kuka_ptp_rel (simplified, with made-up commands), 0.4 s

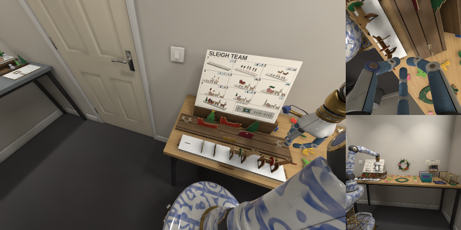R joints 27 8 -5 98 1 76 27, 396 -204 163, -3 3 -100, 50 -86 -4, 16, tips 0 -16 147, 14 8 146, -14 8 146. Torso joints 401. Base. Head 16 48. Camera 16 173 604, 65 19 -74, 28 -96 0

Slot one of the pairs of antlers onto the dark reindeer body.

PTP_REL {A1 1.95, A2 7.12, A3 2.11, A4 -8.64, A5 -0.44, A6 0.73, A7 -23.68}
